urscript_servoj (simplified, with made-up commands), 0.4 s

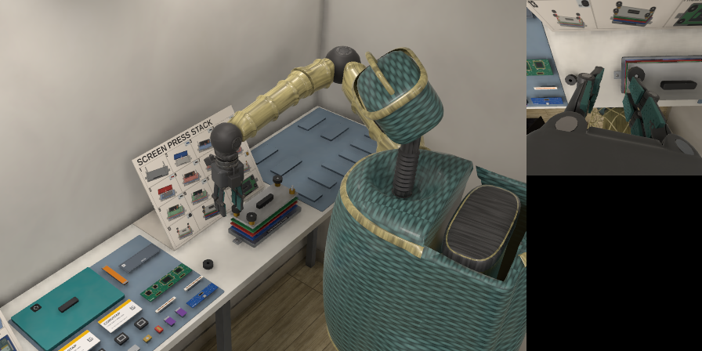R joints 104 43 78 125 97 83 106, 577 -87 138, -1 0 -100, -44 -90 1, 44. Torso joints 645. Base. Camera -268 1083 1306, 43 -68 -59, -85 -53 1
servoj([1.8081, 0.7502, 1.3693, 2.1817, 1.6986, 1.4474, 1.8578])
rq_move(154)
set_torso([0.645])
set_base([0.000, 0.000, 0.0000])

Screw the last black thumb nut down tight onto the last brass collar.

servoj([1.7501, 0.6427, 1.3909, 2.1555, 1.6603, 1.4397, 1.1873])
set_base([0.000, 0.000, 0.0001])
